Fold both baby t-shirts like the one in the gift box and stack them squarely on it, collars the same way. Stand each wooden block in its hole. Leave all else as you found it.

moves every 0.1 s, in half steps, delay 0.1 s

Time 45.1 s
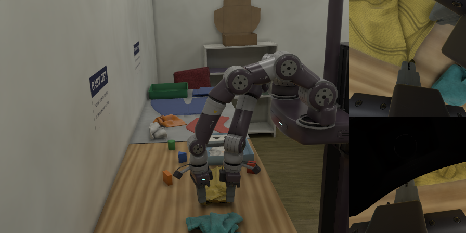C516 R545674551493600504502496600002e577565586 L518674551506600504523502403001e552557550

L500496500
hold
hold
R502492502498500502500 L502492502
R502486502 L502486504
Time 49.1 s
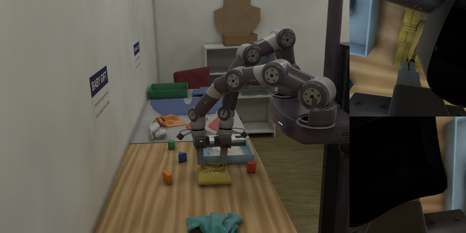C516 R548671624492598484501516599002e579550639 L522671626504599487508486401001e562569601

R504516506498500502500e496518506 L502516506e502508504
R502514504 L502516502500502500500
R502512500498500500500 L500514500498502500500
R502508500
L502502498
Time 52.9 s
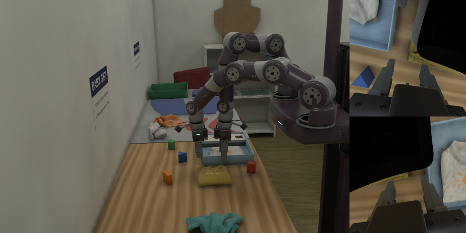C516 R549662632495600500502500600050e564535634 L521662632505600499501499400050e561560599

R500522492490500500497 L504520490492500502497
R498530490488500500500 L504532488488502502500
R498534488488500502500 L506538486486502502500
R498536486486500502500 L504536486488500502500
R500534488488500500500 L504536488490500504500
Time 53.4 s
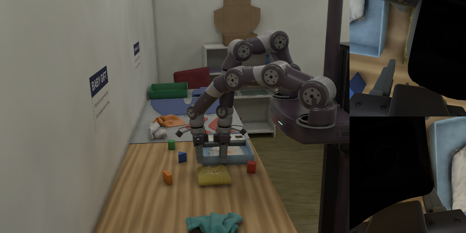C516 R549670629495599490502510599047e571546638 L522670629504599489501489401047e561569602

R500528494492500500500 L502532492492500502500
R500526498 L502526496
R500524498 L502524498
R502522498 L502522500
R502518498 L502518500
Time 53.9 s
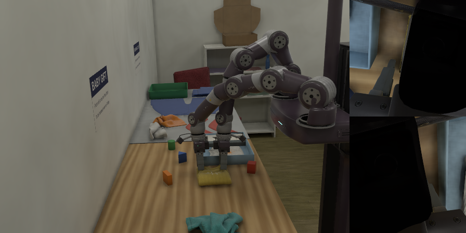C516 R548678628495599486502514599047e572554639 L522678628504599485501485401047e562577603

R502514500 L502512500
L500506498
L500502498
hold
hold
L502502500
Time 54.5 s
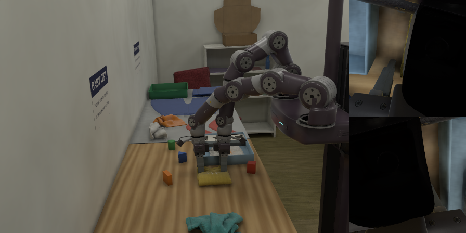C516 R548679628495599486502514599047e572556639 L522680628503599485501485401047e562579603

R502504500500500500494 L502504500500500500494
hold
R500504498 L502504496
hold
R500504496500500502494 L502502496500500500494
hold
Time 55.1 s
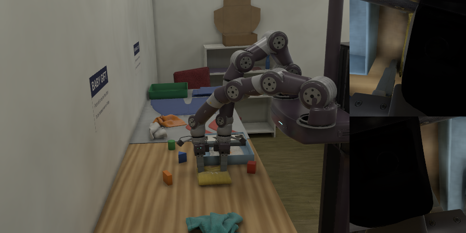C516 R549679628495599486502514599035e573556639 L522680628503599485501485401035e562579603

R500502494500500500494 L502502494502500500495
R500504492 L502502492
R502504492500500500495 L500502492500500500494
R502502490 L502502490
R504504490500500500494 L502504490500500500495
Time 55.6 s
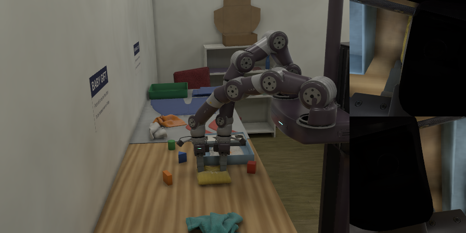C516 R548679627494599486502514599025e573556639 L522680627503599485501485401024e561578602

R504504490 L502504488
R504504490502498498494 L502504488500500500494
R504504490 L502504488
R504506492500500498492 L502504488500500500493
R504506490500500500492 L502504488500500500493
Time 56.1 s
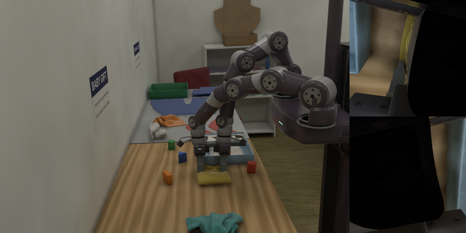C516 R548679625494599486501514599008e572556637 L522679625503599485501485401007e561576601

R504506492 L502506490
L502504492
hold
hold
R506506496
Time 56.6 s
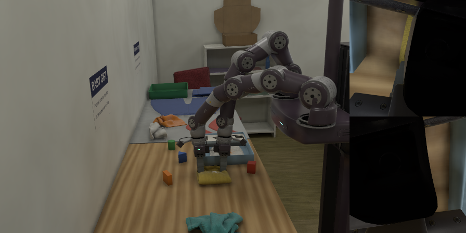C516 R548679624493599486501514599008e573556636 L522679624503599486501485401007e561576601

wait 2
R504498496502500498500 L502496494504500500500
R506490494506500498500 L502488492506500500500
R506480492508500498500 L502478492508500500500
R504472492508500498500 L502468492508500502500
R504468494506500498500 L502464492506500500500
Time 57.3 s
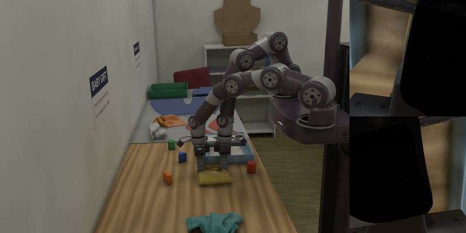C516 R548676623494599490501510599007e570551633 L522676623503599490501490400007e560569599

R504468494506500500500 L502466494506498500500
R502472494508500500500 L502472496506500500500
R502480496508500500500 L500476496506500500500
R502490496 L500486496504500500500
R502496498
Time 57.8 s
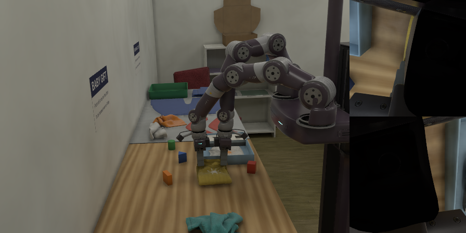C516 R548669622494600496502504600007e566543628 L522669622503600496501496400007e560561596

hold
hold
hold
hold
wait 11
R502484496500498498500 L504484496502500498500
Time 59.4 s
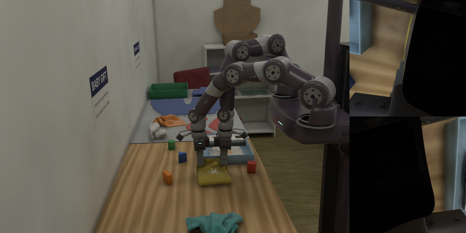C516 R548669622494600496502504600007e566543628 L522669622503600496501496400007e560561596

R504470492502496498500 L504470492
R506456488504496498500e490456484 L504456488502498498500e520484476
R506450488504496500500e502452488 L506448486504498500500e529486468
R506444488504496500500e506472496 L508440484504496500500e526472472
R506440490504496500500 L508438486
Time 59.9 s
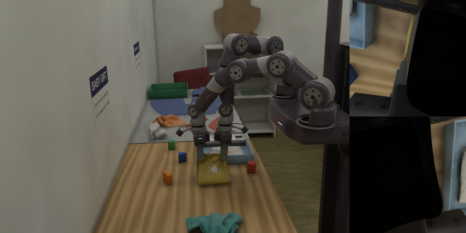C516 R549659620495600498498502600007e566532626 L523659619504600499502499400007e565555591

R508442494504496500500 L506444488502496498500
R508446496502496500500 L506446490502496500500
R510450500500492500500 L508448492500494500500
R510452504500488500500 L512450496500490498500
R512454510502484500500 L516452498500484498500
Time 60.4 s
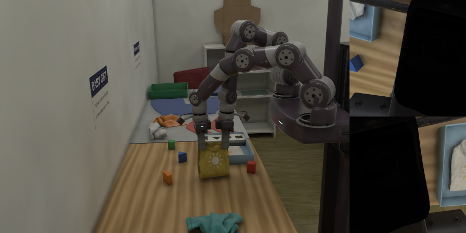C516 R550645619495600499492500600007e574520628 L524645617504600500507500400007e568543587

R514454514502482500500 L516452498500482500500
R516456520500478498500 L520456498498478500500
R516460522500476498500 L522460498498476500500
R516468522500474500500 L522468500500474498500
R516476526502474500500 L524476502500472498500
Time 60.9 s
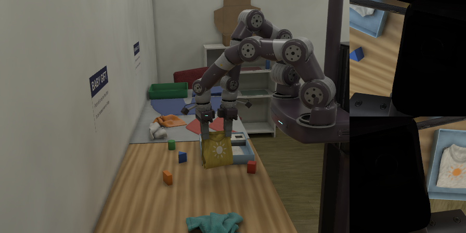C516 R554634624496600498473501596007e582511634 L529634617504600501526500404007e574534585

R517484532502472500500 L526484506500472500500
R517488538502470500500 L528488512500470500500
R519492548502466500500 L532490521500468498500
R519494560502464500500 L537492531500464498500
R519494568502462500500 L539492539500462500500
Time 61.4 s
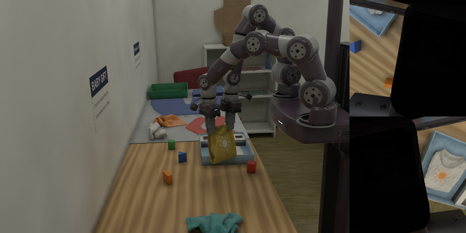C516 R558630634496600497447500585007e586508641 L536630620504600502552500415007e579531586

R519494572502460500500 L541494541500462500500
R521494572502460500500 L543494543500462500500
R519496572502462500500 L545494545500462500500
R519498566504464500500 L545496543502464500500
R519498562504466500500 L543498539502466498500
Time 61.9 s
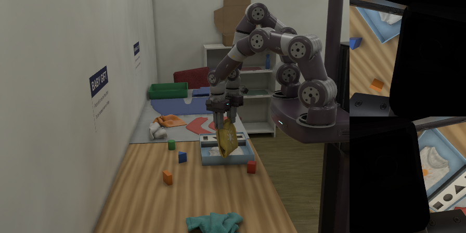C516 R563629653497600495421501561007e590507652 L547629632502600503579500438006e585529592

R519500554504470500500 L541498535502468498500
R521502552502470500500 L543500535500470500500
R521504550502470498500 L545502535500472500500
R521506548504472500500 L547506537502472500500
R523508546504472500500 L547508537502472498500
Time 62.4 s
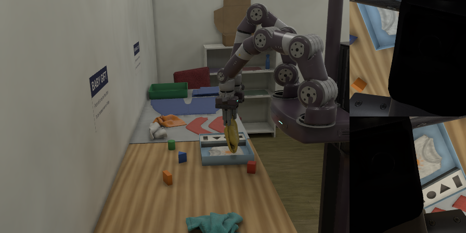C516 R567630667498600495407501537007e593508660 L558630643501600503593500463006e590530597

R523508546502472500500 L547508535500472498500
R523508544502474500500 L545508533500474500500
R523510540502476500500 L543508531502476500500
R519510534504478500500e518518510 L540508529502478500500e510502510
R516508530504480498500 L536508525502480500500
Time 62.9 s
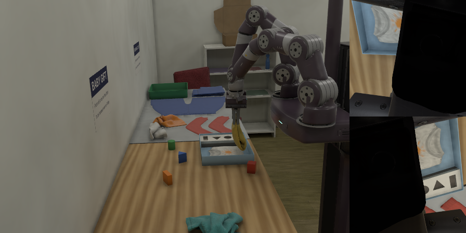C516 R573632678499600494401500514007e595511666 L569632652500600504599500486006e595532602

R514504526502484498500 L530506522500484498500
R512502520502488500500 L522502518500488498500
R508504510502492500500 L512502510
hold
R500498498
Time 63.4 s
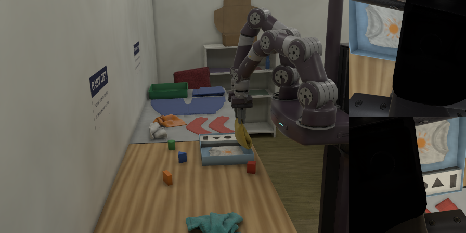C516 R576634683500600495400500502007e597512668 L575634657500600504600500497006e597533605

hold
hold
hold
R500498498
hold
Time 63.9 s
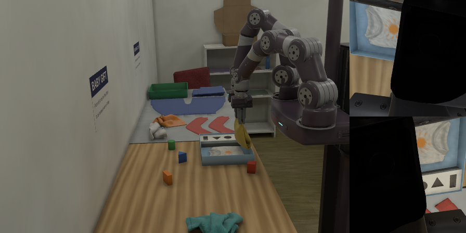C516 R575634683500600496400500502007e597512668 L575634657501600504600499497006e597533605

hold
hold
hold
hold
hold
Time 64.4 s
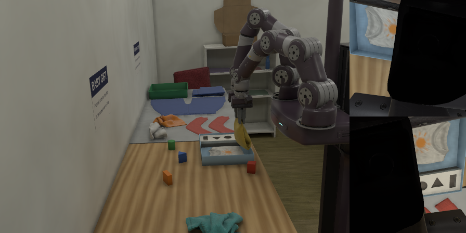C516 R575634683500600496400500502007e597512668 L575634657501600504600499497006e597533605

hold
hold
hold
hold
hold
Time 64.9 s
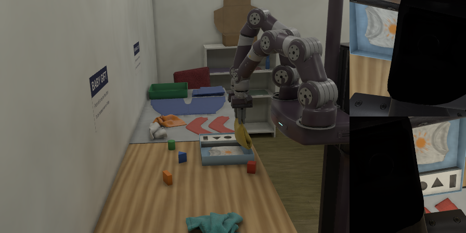C516 R575634683500600496400500502007e597512668 L575634657501600504600499497006e597533605

hold
hold
hold
hold
hold
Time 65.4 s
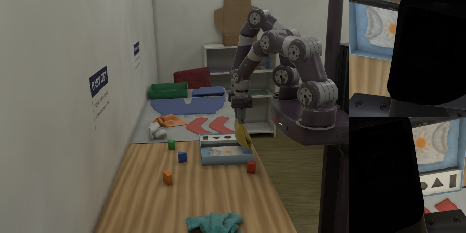C516 R575634683500600496400500502007e597512668 L575634657501600504600499497006e597533605

hold
hold
R498508498 L500508498
R496518498 L496518498
R492526498 L492528498
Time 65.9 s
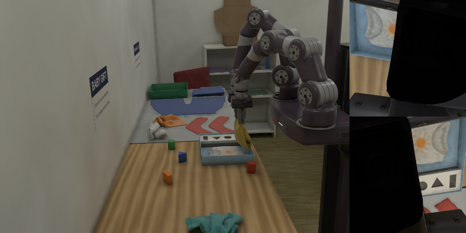C516 R575635683500600496400500502007e595514669 L574635657501600504600499497006e597535606

R490530498 L490530498
R488530498 L488530498
R486528498 L484526498
R478520498500500498500 L478522498
R468516499500500496500 L470516498500498496500
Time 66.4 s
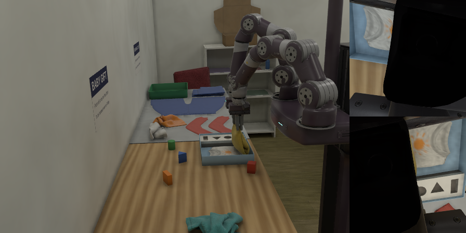C516 R572643683501600495400501502007e588520673 L571643657501600504600499497006e593540608

R460514499500500494500 L460514499500500494500
R456516499500500494500 L456516499502500492500
R456518501500500494500 L456520499502500492500
R458524499500500494500 L458524499500500494500
R460528499500500494500 L460530501500500494500
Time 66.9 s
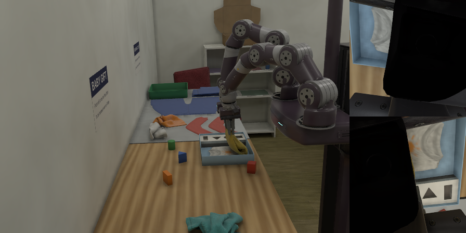C516 R560648684507600495400507502007e577527673 L560648657508600504600492498006e584549609

R464532499500498494500 L462534501500500494500
R466538499500500494500 L466538499500500494500
R468540499500500494500 L468540499502500494500
R472542500500500494500 L472542498502500494500e470546510
R478540500500500496500 L478542500502500494500e472542510
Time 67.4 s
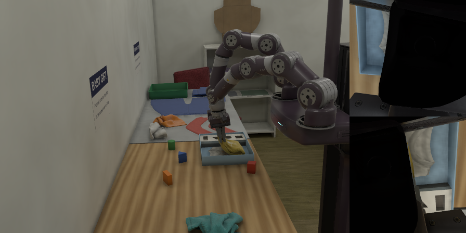C516 R551659684514599495401514502007e566539674 L550658658514599504599486497006e576562611

R486536498500500496500e484524504 L486538498500500496500e478542508
R490532498502500496500 L492534498500500496500
R492528498502498496500 L494528498502500496500e486532506
R494528498500500496500e486518500 L494528498502500496500e486530504
R496522498500500496500e488516504 L496524498500500496500e488530502
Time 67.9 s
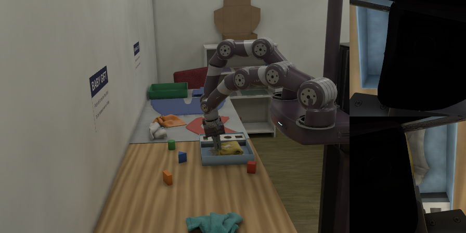C516 R547668684519598495402519501007e561548675 L546668658519598504598481497006e571571613

R498518498e490514502 L498518498e492524502
R498510500 L500508498
R500504500500500500500 L502502498
hold
hold
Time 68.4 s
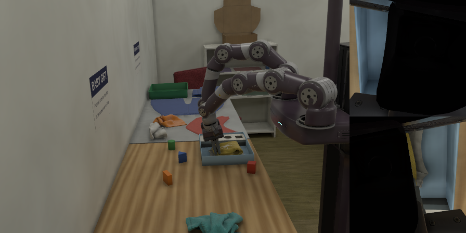C516 R546671684521598495402521501007e559551675 L546671658521598504598479497006e570574613

hold
R498500500502500502504 L498500498500498500504
R494500500502500504520 L492498498500498502520
R490500500500500506500 L490498498500500506500
R490496498500500508509 L488496500500500508509
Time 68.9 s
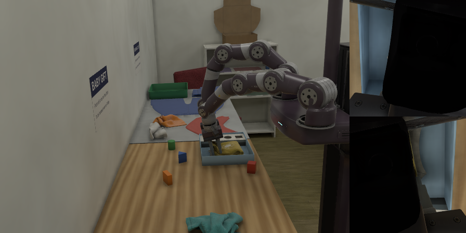C516 R545672684519598495402519501027e559551675 L544672658519598504598481498026e570574613

R492494498500500508500 L490494500500500508500
R494494498502500508500 L492492498500500508500
R494488500502500508500 L496486496500500508500
R498478500500500510500 L500478496500500510500
R502470500500500510500 L502470496502500510500
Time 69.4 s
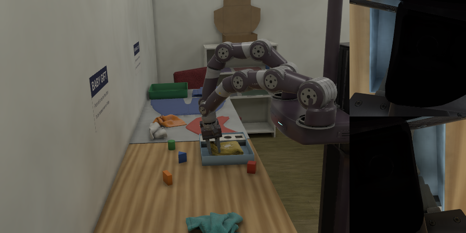C516 R542669684511599495401511502036e561548675 L542669658512599504599488498035e571570613

R504462502500500510503 L504462496500500510503
R508454500500500508500 L508454492500500510500
R516448500500500508500 L516448490500500508504
R526442500500500508500 L528442484500500506500
R534438499500500506500 L534438483498500506500
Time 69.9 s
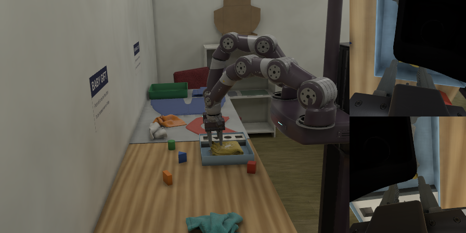C516 R545657685503600496400503502039e568535675 L545657656504600505600496498039e575553612

R534442497500500504500 L532442483498500506500
R528454498500502504500 L528454486500500504500
R516476498 L516474492
R506492498 L506490496
hold
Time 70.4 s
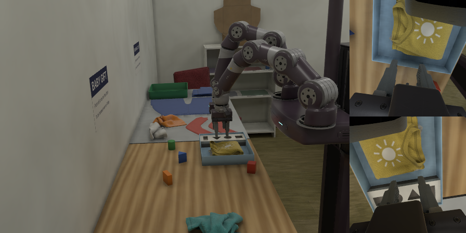C516 R551648684499600496400500502039e575526673 L550648653500600505600500498039e580542610

hold
R502492482500502500505 L502492476498490500506
R503486464502506500508 L501484452498482500512
R505482450502508500500 L501478430498478500500
R505480442502510500504 L501476418498478500505
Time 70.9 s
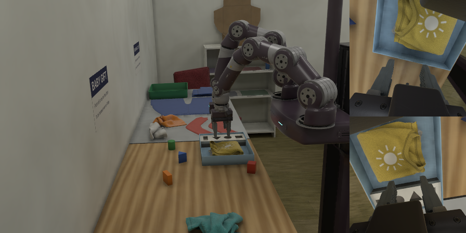C516 R551646679500600497400500506047e576524669 L550645645500600504600500508051e580537605

R505478434502510500500 L498472408498478500500
R505476430500508500504 L498472402496478498506
R505476426500508500500 L498472394496478498500
R505478424500508500503 L498472390496478498505
R505480424500508500500e521490450 L498476390496478500500e497476466
